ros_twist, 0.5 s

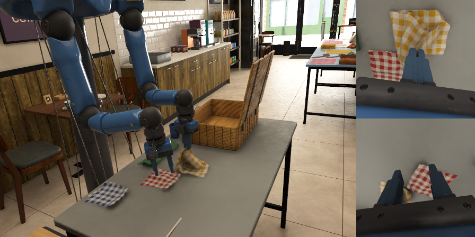R 473 -193 923, 2 16 -99, -81 -58 -11, 47. L 453 32 915, 1 -1 -100, 100 -3 1, 2. Base. Camera 997 -924 1451, -49 80 -34, 87 49 -7

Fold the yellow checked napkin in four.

right_twist: {linear: {x: 0.031, y: 0.045, z: -0.017}, angular: {x: -0.09, y: -0.07, z: 0.43}}
right_gripper: {position: 0.044}
left_twist: {linear: {x: -0.049, y: 0.010, z: 0.008}, angular: {x: 0.00, y: 0.01, z: 0.65}}
left_gripper: {position: 0.003}
cmd_vel: {linear: {x: 0.000, y: 0.000}, angular: {z: 0.000}}
